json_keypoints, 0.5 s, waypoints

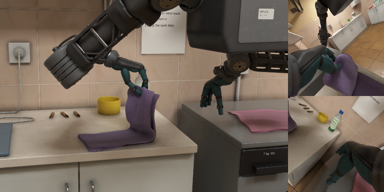R 347 -190 97, 2 0 -100, 100 -9 2, 95, tips 15 -8 124, 21 102 125, 4 102 125, -12 103 121. L 419 76 165, -21 -26 -94, 56 75 -34, 0, tips 27 -47 121, 20 -64 126, 4 -44 125, -13 -48 121. Base. Camera -762 771 463, 83 -50 -22, -51 -86 3
{"right": {"points": [344.8, -189.9, 216.8, 289.2, -184.6, 95.9, 404.1, -194.5, 97.7], "thumb": [15.0, -8.2, 124.2], "index": [21.0, 102.1, 125.5], "middle": [4.1, 102.3, 125.4], "ring": [-12.3, 102.7, 121.2]}, "left": {"points": [444.8, 107.3, 277.6, 424.8, 83.2, 161.4, 413.5, 68.1, 168.2], "thumb": [26.5, -46.8, 120.8], "index": [20.2, -64.1, 125.6], "middle": [4.2, -44.2, 124.6], "ring": [-13.0, -48.5, 121.3]}, "base": [0.0, 0.0, 0.000]}

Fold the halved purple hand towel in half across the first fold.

{"right": {"points": [344.7, -189.5, 217.0, 289.1, -184.9, 96.0, 404.3, -194.0, 98.0], "thumb": [15.0, -7.6, 124.4], "index": [21.1, 102.4, 125.0], "middle": [4.2, 101.7, 124.5], "ring": [-12.3, 102.1, 121.6]}, "left": {"points": [449.5, 84.1, 284.5, 426.1, 61.6, 168.6, 413.2, 48.0, 175.5], "thumb": [17.7, -54.7, 117.7], "index": [20.0, -52.9, 122.5], "middle": [4.7, -40.8, 122.5], "ring": [-13.0, -48.4, 121.3]}, "base": [0.0, 0.1, 0.000]}
